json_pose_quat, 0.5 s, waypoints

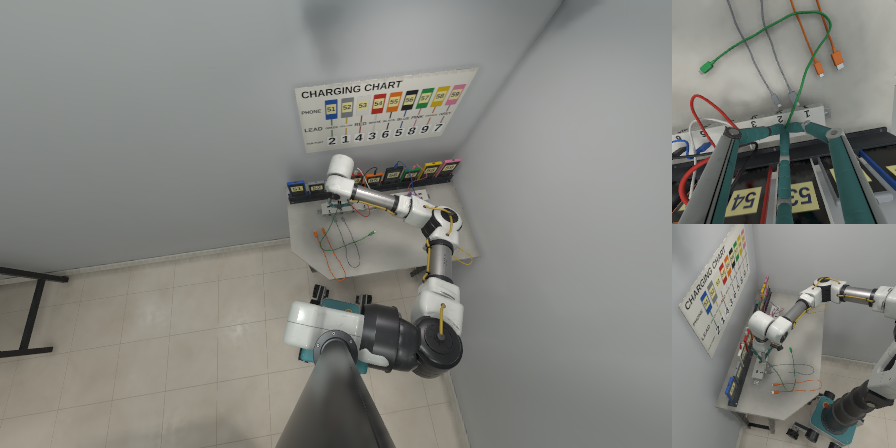R 505 87 86, 3 1 -100, 37 93 2, 0, tips 0 -4 200, 6 5 200, -4 4 200. Base. Camera 39 7 1077, 35 7 -93, 20 -98 0
{"arm": {"position": [0.505, 0.087, 0.086], "rotation": [0.016, 0.186, 0.982, 0.007], "gripper": 0.000, "thumb": [0.000, -0.004, 0.200], "index": [0.006, 0.005, 0.200], "middle": [-0.004, 0.004, 0.200]}, "base": [0.000, 0.000, 0.000]}

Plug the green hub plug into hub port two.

{"arm": {"position": [0.522, 0.092, 0.084], "rotation": [0.015, 0.189, 0.982, 0.007], "gripper": 0.014, "thumb": [0.000, 0.012, 0.194], "index": [-0.012, -0.007, 0.192], "middle": [0.013, -0.007, 0.192]}}
